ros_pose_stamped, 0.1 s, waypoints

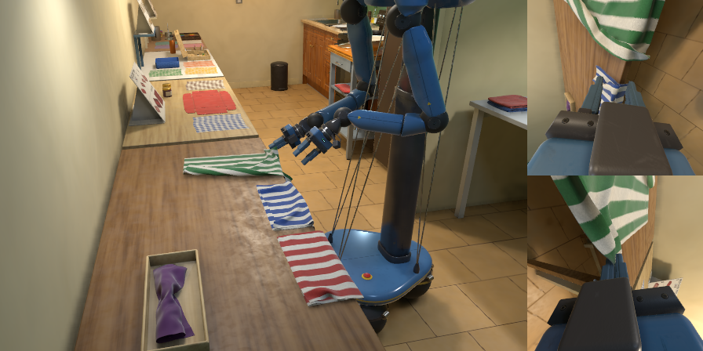R 451 -153 824, 88 0 -47, 47 0 88, 5. L 402 129 885, 75 1 -66, -66 -4 -75, 43. Base. Camera 846 1639 1540, -18 -89 -42, -98 20 -2
right_pose: {position: {x: 0.4515, y: -0.1532, z: 0.8238}, orientation: {x: 0.606, y: 0.606, z: 0.364, w: 0.364}}
right_gripper: {position: 0.0047}
left_pose: {position: {x: 0.4019, y: 0.1288, z: 0.8850}, orientation: {x: -0.657, y: 0.630, z: -0.296, w: 0.289}}
left_gripper: {position: 0.0427}
base: {forward: 0.0000, left: 0.0000, turn_left: 0.000}

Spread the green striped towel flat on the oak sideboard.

right_pose: {position: {x: 0.4515, y: -0.1531, z: 0.8239}, orientation: {x: 0.606, y: 0.606, z: 0.364, w: 0.364}}
right_gripper: {position: 0.0001}
left_pose: {position: {x: 0.4164, y: 0.1227, z: 0.8962}, orientation: {x: -0.748, y: 0.553, z: -0.286, w: 0.230}}
left_gripper: {position: 0.0497}
base: {forward: 0.0006, left: 0.0002, turn_left: 0.000}
